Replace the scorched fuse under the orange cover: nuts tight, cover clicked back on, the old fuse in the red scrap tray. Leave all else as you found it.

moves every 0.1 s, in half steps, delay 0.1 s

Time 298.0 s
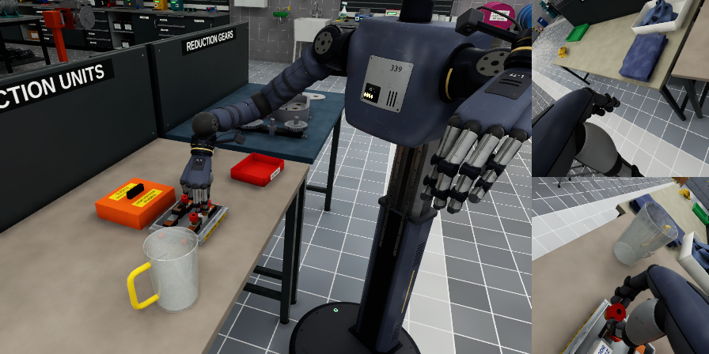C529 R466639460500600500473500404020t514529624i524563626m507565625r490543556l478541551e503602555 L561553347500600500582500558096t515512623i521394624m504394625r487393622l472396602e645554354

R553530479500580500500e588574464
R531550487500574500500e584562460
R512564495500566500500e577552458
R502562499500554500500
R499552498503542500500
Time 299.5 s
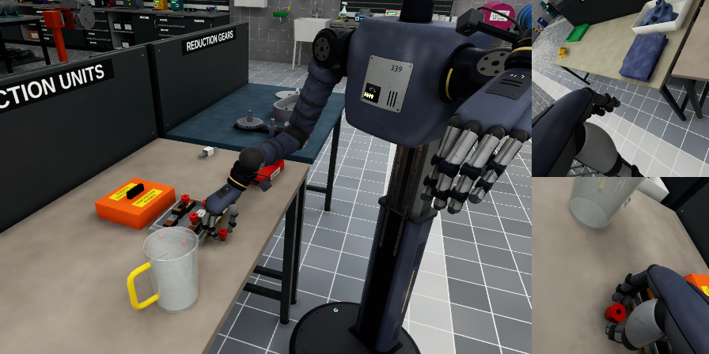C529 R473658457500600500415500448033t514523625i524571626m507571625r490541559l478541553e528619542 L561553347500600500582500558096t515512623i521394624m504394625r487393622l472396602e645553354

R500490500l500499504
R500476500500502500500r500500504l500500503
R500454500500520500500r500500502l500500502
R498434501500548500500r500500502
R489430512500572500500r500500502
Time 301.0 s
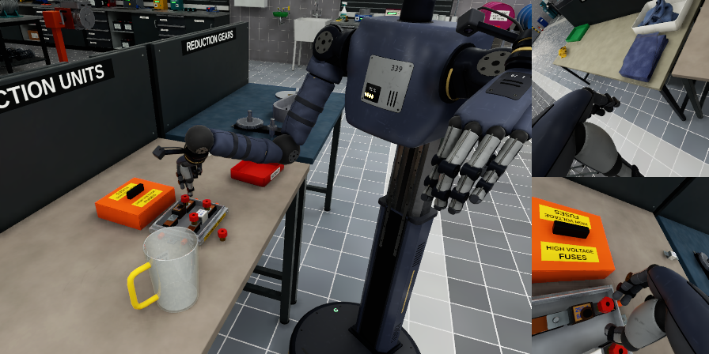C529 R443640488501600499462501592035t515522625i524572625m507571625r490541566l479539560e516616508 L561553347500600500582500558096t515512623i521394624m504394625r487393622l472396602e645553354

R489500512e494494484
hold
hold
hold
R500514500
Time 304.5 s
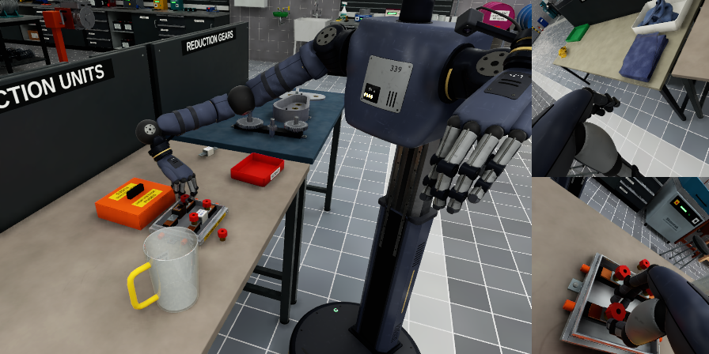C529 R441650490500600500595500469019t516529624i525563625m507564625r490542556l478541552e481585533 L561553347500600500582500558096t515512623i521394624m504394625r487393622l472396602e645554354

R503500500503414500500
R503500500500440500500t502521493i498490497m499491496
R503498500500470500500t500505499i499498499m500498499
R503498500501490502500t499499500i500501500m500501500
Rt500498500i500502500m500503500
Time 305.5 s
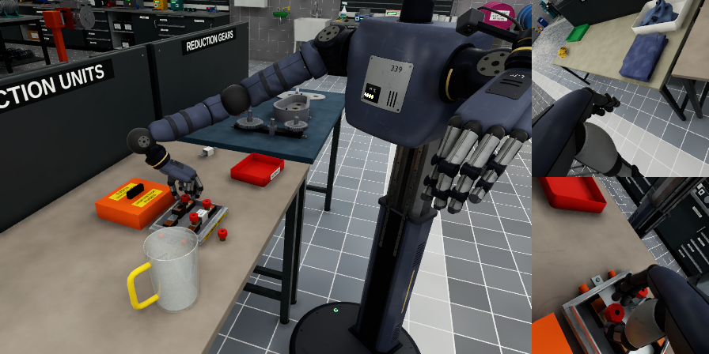C529 R441649490500600500599500515033t516522624i525569625m507570625r490540559l478541553e479583524 L561553347500600500582500558096t515512623i521394624m504394625r487393622l472396602e645554354

R498500501500528500500r500500503l500499502
R500500500500552500500r500500502l500500502
R501500502500582500500r500500502e514512556
R501502502498602501500r500500502
R500500503498610501500r500500502l501500502
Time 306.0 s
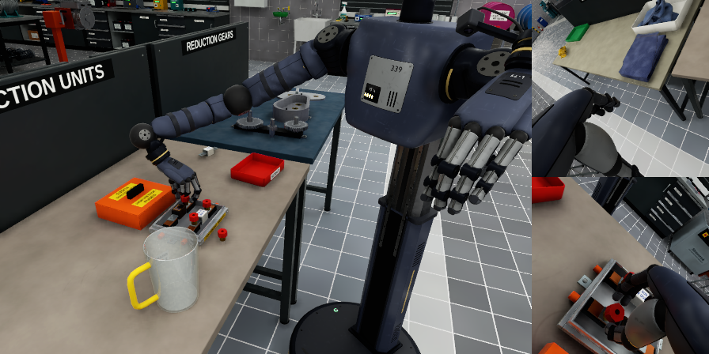C529 R441650490500600501591501459032t515523625i524570625m507570625r490541564l478540557e482586535 L561553347500600500582500558096t515512623i521394624m504394625r487393622l472396602e645553354

R501500502497612500500r500500502
R501498502497612500500r500500502
R502498499498612501500
R502498499498610501500l500499501
R502500499498606501500
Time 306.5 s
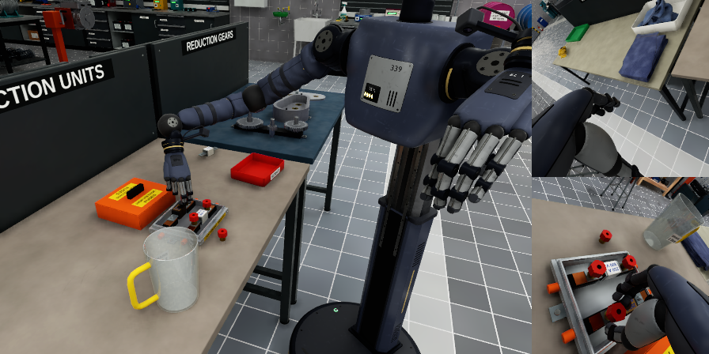C529 R441649490500600501513501401032t515523625i524570625m507570625r490540566l479539559e496591561 L561553347500600500582500558096t515512623i521394624m504394625r487393622l472396602e645553354

R502500499498596501500
R502500499498586501500e538504538
R502500499498582501500
R502502496500584500500
R502500496500586500500e544556478
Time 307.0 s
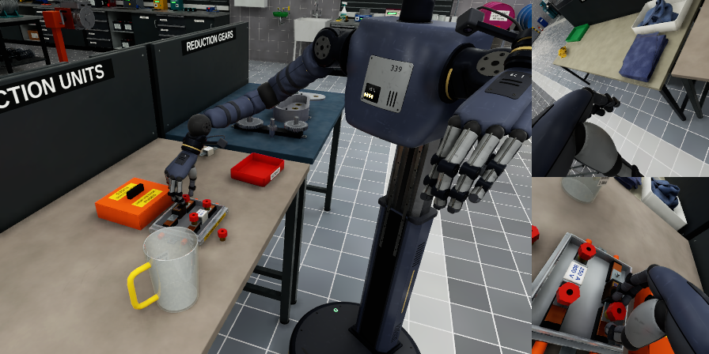C529 R441650490500600501436501423032t515523625i524570625m507570625r490540566l478539560e507593570 L561553347500600500582500558096t515512623i521394624m504394625r487393622l472396602e645554354

R499500498500596500500
R498500501500606500500
R500500500501612502500
R499500498501614502500
R500502497500614500500
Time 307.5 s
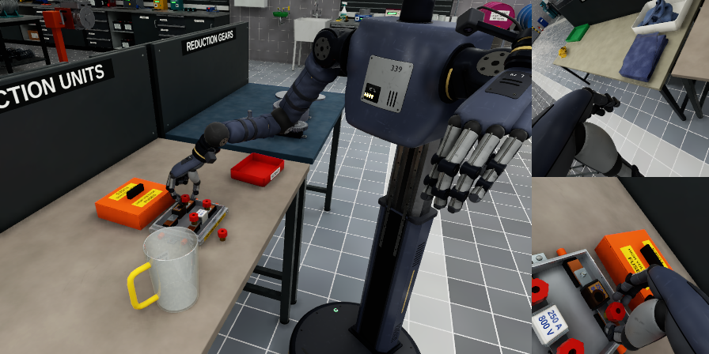C529 R441649490499600499400500508032t515523625i524570625m507570625r490540566l478539560e518613549 L562553347500600500582500558096t515512623i521394624m504394625r487393622l472396602e645554354

R500502497502612499500
R500500497502612499500e486516370
R500500497502610499500t500503500i500498500m499498500
R502500499502594499500t500506500i500495500m499495500
R503500497502568496500
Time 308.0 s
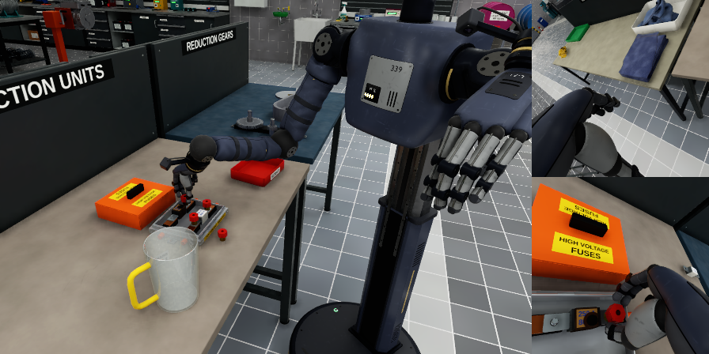C529 R441649490499600500451500587028t515525625i524568625m506568625r490540566l478539560e516617518 L561553347500600500582500558096t515512623i521394624m504394625r487393622l472396602e645554354

R503500497502522496500t500502500i500495500m500495500
R502500499502474499500t500499500i500495500m500495500
R500500500500432500500t501504499i500498499m500499499e515510574
R500502500500404500500t501511497i499496498m500497498r500500498l501501498
R502502499500390500500t502517495i499494497m500494497r500500497
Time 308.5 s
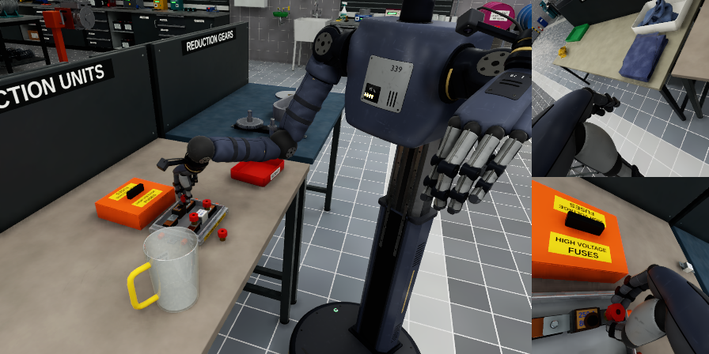C529 R441650490500600501427499569022t515528624i524564625m506564625r490540566l479539560e518618527 L562553347500600500582500558096t515512623i521394624m504394625r487393622l472396602e645553354

R502500499500388500500t501518495i499492498l501500497e510482628
R500500500499388498500m500493497r500500497l501500497
R500500500499388498500t501516496r500500497
R500500500499388498500r500500497l500500498
R502500499499388498500r500500497l500500498
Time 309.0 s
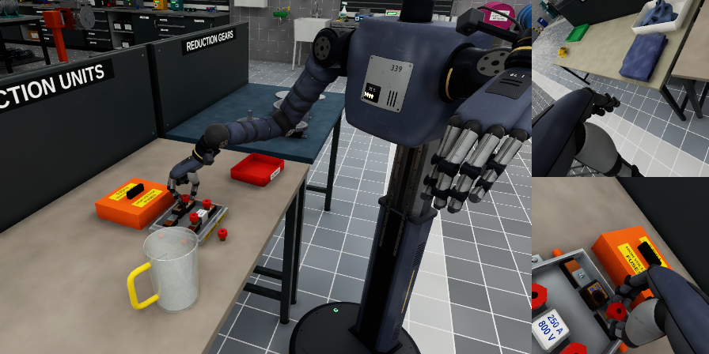C529 R441650490500600501404500473020t515529624i524564625m506565625r490540561l479539555e516608558 L562553348500600500582500558096t515512623i521394624m504394625r487393622l472396602e645553354

R502500499499394498500
R502500499499404498500r500501497l500501498
R502500499497410500500e442426528
R502500499497412500500e440430509
R500500500499412498500t503516495m500493498r500501498l500501498e446456486
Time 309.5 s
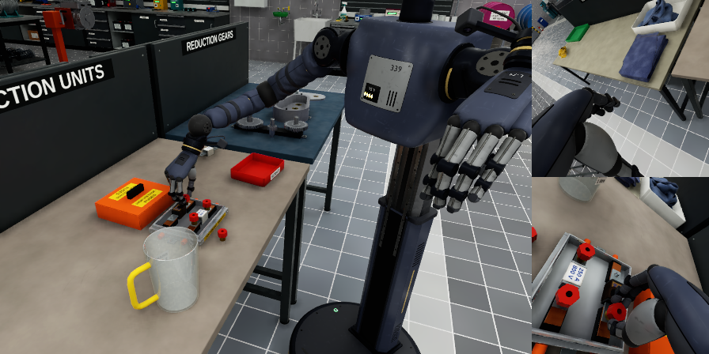C529 R441650490500600501461501408020t514529624i524564625m506565624r490541558l479540553e501587570 L561553348500600500582500558096t515512623i521394624m504394625r487393622l472396602e645553354

R500500500499408498500
R502500499499402498500
R502500499499396498500r499501499l500501499
R502500499500390500500
R502500499500388500500
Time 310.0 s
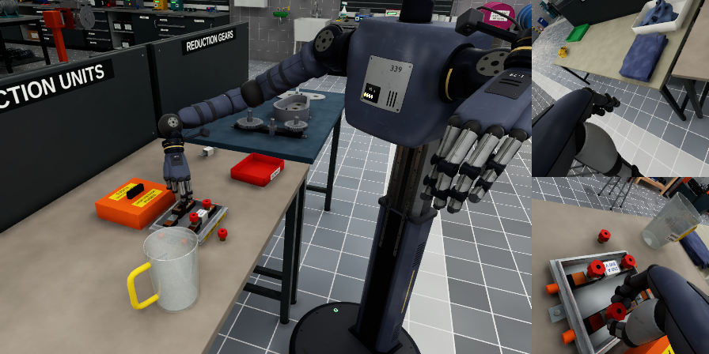C529 R441650490500600500549500413020t515529624i524564625m506564625r490542556l478542551e489587553 L561553347500600500582500558096t515512623i521394624m504394625r487393622l472396602e645554354

R502500499500388500500
R502500499501388502500
R502500499501388502500
R502498499503402500500
R503498500503424500500m500494498r500501500
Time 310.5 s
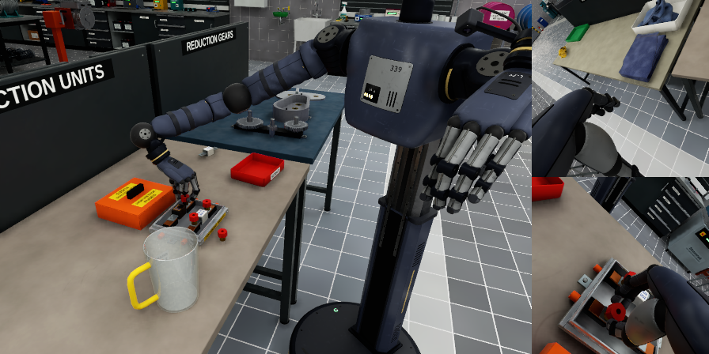C529 R441649490500600499599500486020t515529624i524564625m506564625r490542556l478542551e480584532 L561553347500600500582500558096t515512623i521394624m504394625r487393622l472396602e645554354

R503498500501452502500t500508498i499497499m500497499
R503498500501478502500t499500500i500501500m500501500r500499500
Rt500498500i500502500m500502500r500499500
Rt500498500i500503500m500503500
R500498500t500497500i500504500m500504500
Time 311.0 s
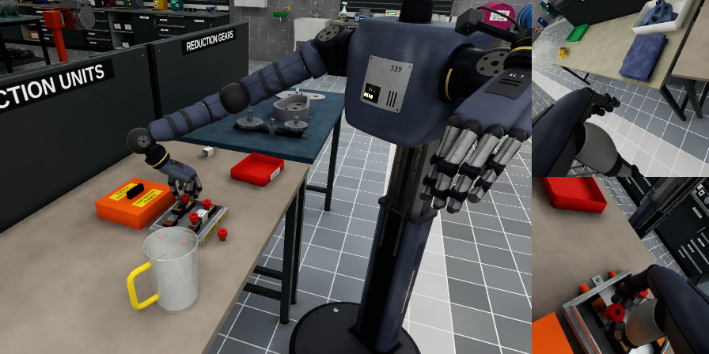C529 R441649490500600500599500516025t516525625i524566625m506566625r490542556l478542551e478582525 L561553347500600500582500558096t515512623i521394624m504394625r487393622l472396602e645554354

hold
hold
R498500501500516500500i500501500m500501500r500499502l500499503
R500500500500538500500i500501500m500501500r500499506
R501502502500566500500m500501500l501498506e507506542
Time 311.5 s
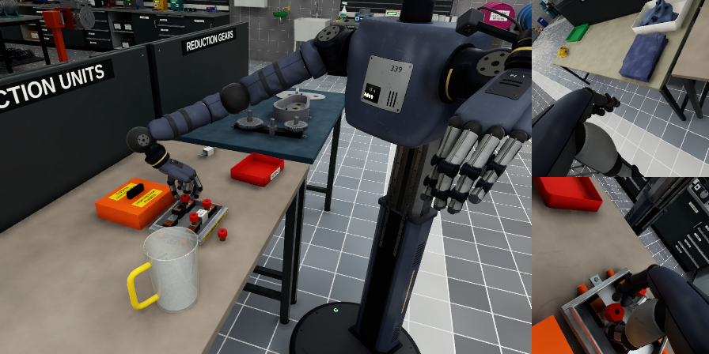C529 R441649490500600501600500503031t515524625i524569625m506569625r490541558l478541553e479582527 L561553347500600500582500558096t515512623i521394624m504394625r487393622l472396602e645554354

R501502502500590500500l501499503
R500500503498606501500r500500502l501498503
R501500502497612500500r500500502l501499503
R501500502497614500500r500500502
R501500502498612501500r500500502
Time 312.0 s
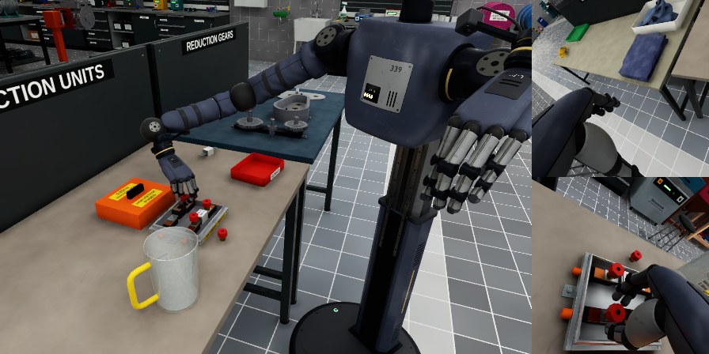C529 R441649490500600501561501421031t515523625i524570625m506570625r490541564l479539558e487587549 L561553347500600500582500558096t515512623i521394624m504394625r487393622l472396602e645554354

R500498500498610501500r500500502l500500501e552494601
R500498500498606501500l500500501
R502500499498600501500
R503500497498592501500e538494551
R503500497497588500500e549530527
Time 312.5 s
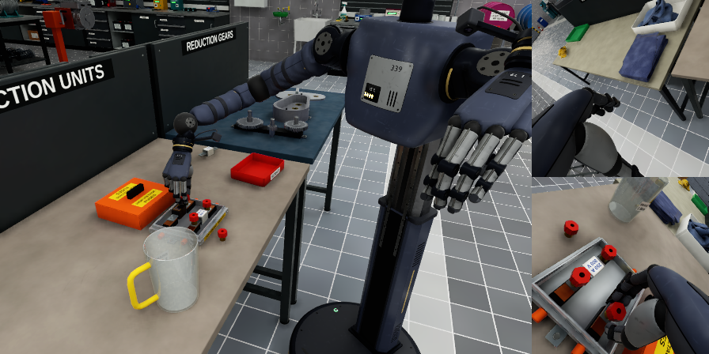C529 R441649490500600501472501404031t515523625i524570625m506570625r490541565l479539559e498585570 L562553347500600500582500558096t515512623i521394624m504394625r487393622l472396602e645553354

R502500496497588500500e565568499
R502500499500592500500e567582477
R500500500501598502500
R498500501501604502500
R497500500501610502500
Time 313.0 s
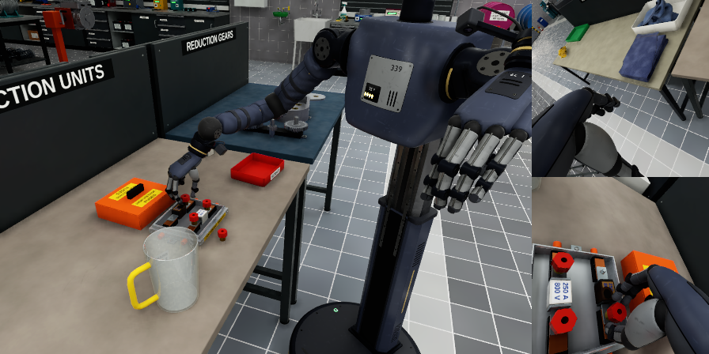C529 R441649490500600500409500459031t515523625i524570625m506570625r490541565l479539559e514604563 L562553347500600500582500558096t515512623i521394624m504394625r487393622l472396602e645553354

R499500498501614502500
R500500497500614500500
R500500497502612499500
R500502497502612499500
R502502496502612499500e479506371
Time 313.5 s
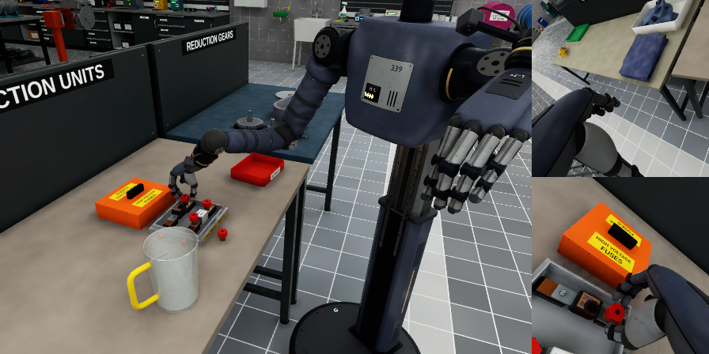C529 R441649490499600499418500558031t515523625i524570625m506570625r490541565l479539559e519618531 L562553347500600500582500558096t515512623i521394624m504394625r487393622l472396602e645553354

R503500497502602499500t500506499i500495500m500496500
R503498497503580497500
R502500496503542497500t500506500i500495500m500496500
R500500497502492499500t500499500i500495500m500496500
R500500500500448500500t500501500i499498500m500499500
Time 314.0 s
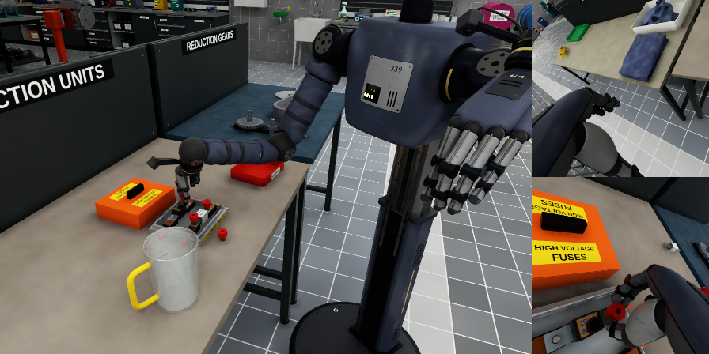C529 R441649490500600501458499591023t515528625i524565626m506566625r490541565l479539559e515617514 L561553347500600500582500558096t515512623i521394624m504394625r487393622l472396602e645554354

R501500502499414498500t501508498i499496499m500496499r500500499l500500499e520510594
R500500500499394498500t502516496i499494498m500495498r500500497l501500497
R502500499500388500500t502517495i499493497m500493497
R502500499500388500500t501517495i499491497m500492497r500500497e505474630
R500500500500388500500r500500497l501500497
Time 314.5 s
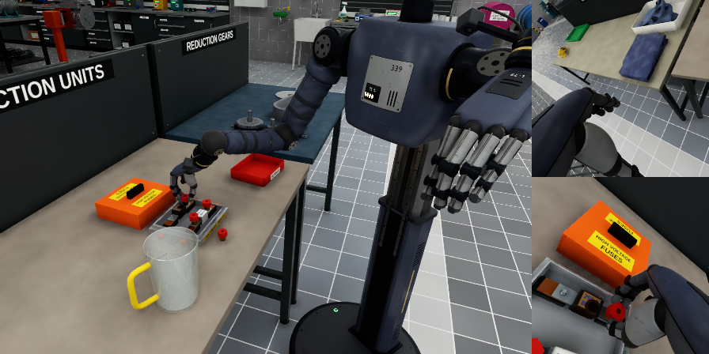C529 R441649490500600501402500522020t515529624i524564625m506565625r490541562l479539557e519616543 L562553347500600500582500558096t515512623i521394624m504394625r487393622l472396602e645553354

R500500500499388498500
R502500499499388498500r500500497
R502500499499392498500r500501497l500500498
R502500499497400500500
R502500499497408500500
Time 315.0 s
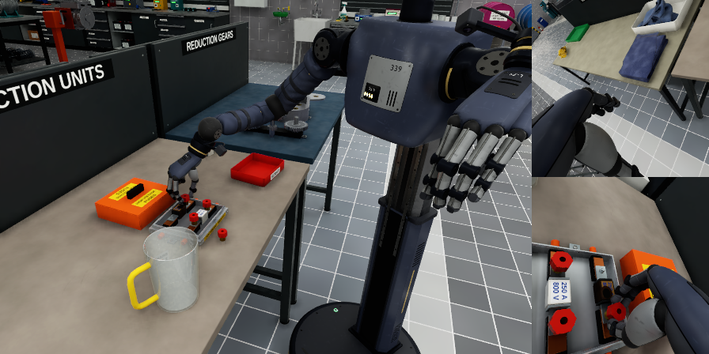C529 R441649490500600501429501430020t514529624i524563625m507565625r490541558l479539553e509596568 L561553348500600500582500558096t515512623i521394624m504394625r487393622l472396602e645553354

R502500499499412498500t503516495m499492497r500501498l500501499e438428516
R502500499499412498500e439440497
R500500500499410498500
R500500500499404498500
R502500499499398498500r499501499l500501499
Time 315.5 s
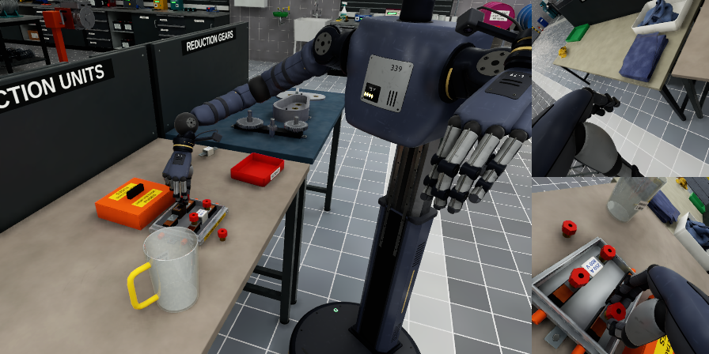C529 R441649490500600501504501400020t515529624i524564625m506564625r490542557l479540552e495586564 L562553347500600500582500558096t515512623i521394624m504394625r487393622l472396602e645553354

R502500499500392500500
R502500499500388500500
R502500499500388500500
R502500499500388500500
R502498499503388500500
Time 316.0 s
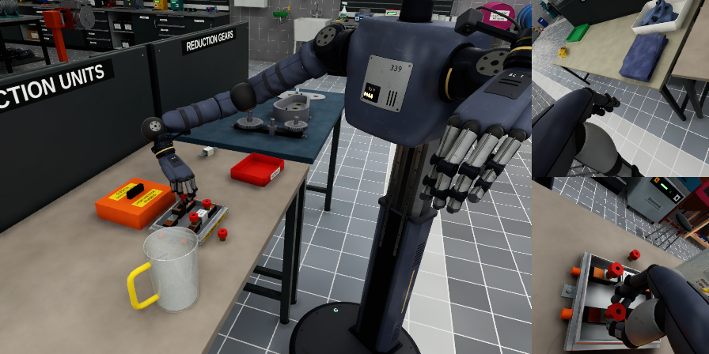C529 R441649490500600499587500450020t516529624i524563625m506564625r490543556l478541551e482585539 L561553347500600500582500558096t515512623i521394624m504394625r487393622l472396602e645553354

R502498499503394500500
R503498500503414500500t500517495m500494498l500501500
R503498500501440502500t500511497i499495499m500496499
R501498502500470500500t500503500i500499500m500499500l501500500
Rt500499500i500501500m500501500l500499500
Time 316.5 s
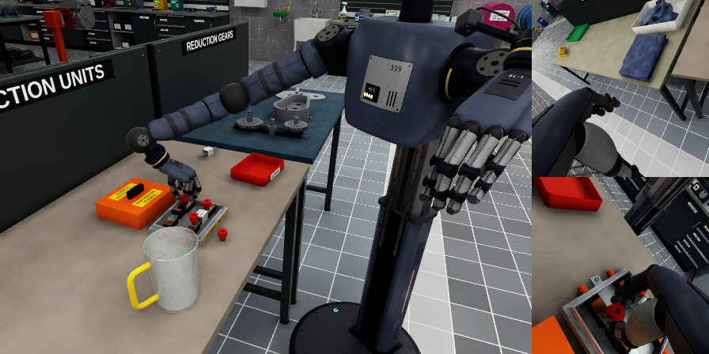C529 R441649490501600500599499515021t516528624i524564625m506564625r490543556l478542551e478582525 L561553347500600500582500558096t515512623i521394624m504394625r487393622l472396602e645553354

R500498500501498502500t500498500i500502500m500503500
Rt500497500i500504500m500504500
hold
Rt500498500i500503500m500502500r500500501
R501500502500508500500i500502500m500502500r500499502l501498502
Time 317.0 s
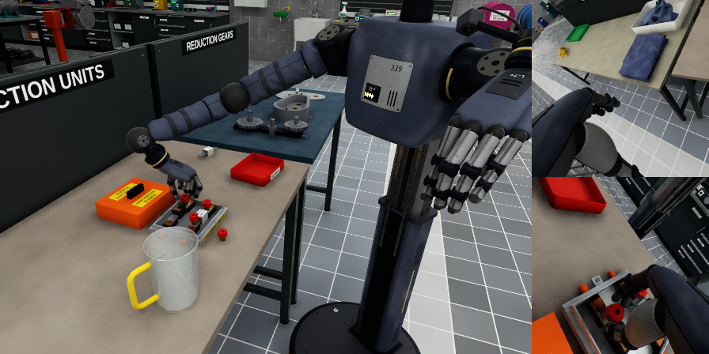C529 R441649490500600500599500516029t516524624i524568625m506568625r489543556l477541551e478581525 L561553347500600500582500558096t515512623i521394624m504394625r487393622l472396602e645553354

R501500502500528500500t499499500r500498506l501499505
R501502502500554500500i500501500m500502500r500499504
R500502500500582500500l501500503e514512556
R500500500498602501500r501498503l501500502
R500500503498610501500i499501500r501498504
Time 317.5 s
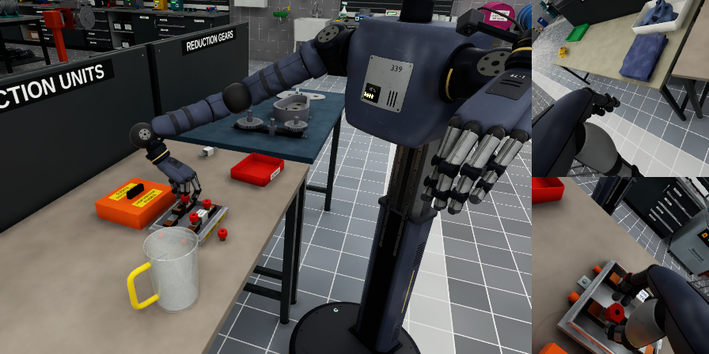C529 R441649490500600501595500469032t515523624i524569625m506570625r490541561l478539556e480583531 L561553347500600500582500558096t515512623i521394624m504394625r487393622l472396602e645553354

R500500503498612501500l500500502
R501500502498612501500r500500502l500500502e550510607
R502498499498610501500
R502498499497606500500r499501501l500500502
R502500499497600500500
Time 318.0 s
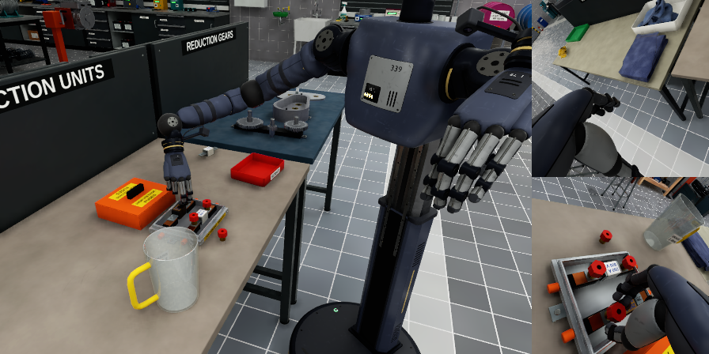C529 R441649490500600501514501401032t515523624i523570625m506570625r490540565l478539559e494587562 L562553347500600500582500558096t515512623i521394624m504394625r487393622l472396602e645554354

R500502500498594501500
R503500497498590501500e542512537
R503500495498588501500e562558508
R503502497500592500500e571582484
R500500500500596500500
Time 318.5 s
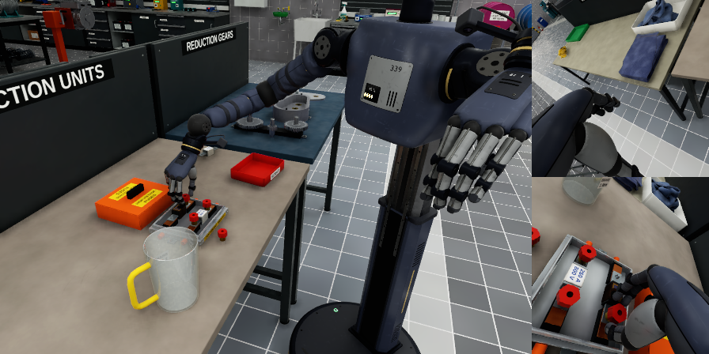C529 R442649490500600500435501424032t515523624i523570625m506570625r490540566l478539560e507595569 L561553347500600500582500558096t515512623i521394624m504394625r487393622l472396602e645554354

R498500501501602502500
R497500500501608502500
R497502500500612500500
R499500498500614500500
R502502499502614499500
